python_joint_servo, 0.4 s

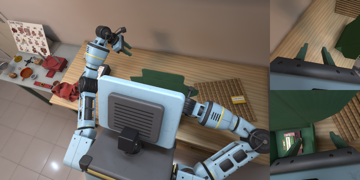R joints 135 48 -84 130 -97 91 76, 463 -173 129, 41 4 -91, 10 -100 0, 94. L joints 129 23 -51 44 -91 101 -45, 691 215 251, 19 -52 -83, -94 -34 0, 46. Torso joints 334. Base. Camera 68 -144 1034, 41 27 -87, 30 -94 -15
right.servo_j([2.360, 0.841, -1.461, 2.270, -1.689, 1.584, 1.333])
right.gripper.move(0.094)
left.servo_j([2.248, 0.406, -0.885, 0.764, -1.588, 1.760, -0.793])
left.gripper.move(0.046)
torso.move(0.334)
base.move(0.000, 0.000, 0.000)

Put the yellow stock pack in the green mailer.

right.servo_j([2.281, 1.109, -1.431, 2.190, -1.697, 1.485, 0.919])
right.gripper.move(0.097)
left.servo_j([2.249, 0.406, -0.885, 0.761, -1.588, 1.760, -0.795])
